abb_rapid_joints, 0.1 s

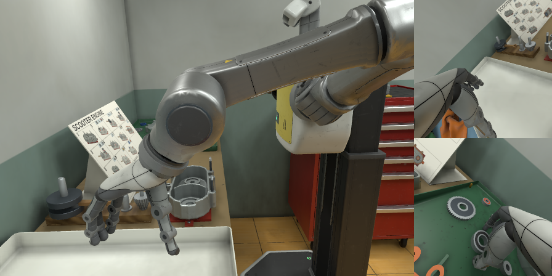R joints 26 82 -40 110 59 -44 33, 611 -473 800, 1 0 -100, 98 18 1, 43, tips 12 10 134, 16 92 135, 7 47 80, -11 43 71. L joints 42 119 -54 111 124 -37 -20, 486 587 969, 0 0 -100, -94 33 0, 104, tips 9 10 133, 25 -112 135, 6 -113 135, -11 -113 131. Torso joints 615. Base. Camera 367 969 1243, 2 -96 -30, -100 -1 -4
T_ROB_R: MoveAbsJ [25.9,82.3,-40.4,110.3,59.2,-43.8,33.0], vmax, fine, tool0;
T_ROB_R: g_MoveTo 43.3;
T_ROB_R: Set_thumb [11.9,9.9,134.1];
T_ROB_R: Set_index [16.0,91.6,135.2];
T_ROB_R: Set_middle [6.6,47.0,80.2];
T_ROB_R: Set_ring [-10.6,43.5,71.2];
T_ROB_L: MoveAbsJ [41.8,119.2,-53.9,111.2,124.1,-37.5,-19.7], vmax, fine, tool0;
T_ROB_L: g_MoveTo 103.7;
T_ROB_L: Set_thumb [8.8,9.9,133.1];
T_ROB_L: Set_index [24.9,-112.4,134.9];
T_ROB_L: Set_middle [6.5,-112.6,135.3];
T_ROB_L: Set_ring [-11.3,-113.2,131.3];
Set_torso [614.7];
Set_base [0.0,0.0,0.0];

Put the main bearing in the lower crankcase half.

T_ROB_R: MoveAbsJ [26.4,82.6,-40.4,110.2,60.7,-44.1,32.4], vmax, fine, tool0;
T_ROB_R: Set_thumb [11.9,8.8,134.1];
T_ROB_R: Set_index [16.0,89.6,135.2];
T_ROB_R: Set_middle [6.6,47.4,80.2];
T_ROB_R: Set_ring [-11.1,43.5,71.3];
